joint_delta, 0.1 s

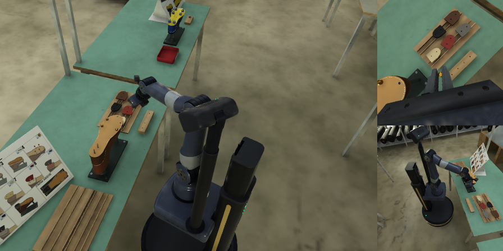R joints 21 6 97 3 49 -8, 471 -147 194, 46 -14 -88, -25 -97 2, 11. Torso joints 369. Base. Camera -262 831 1318, 28 -64 -72, -88 -48 8

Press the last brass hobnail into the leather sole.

R437467497500537511489 B500500500
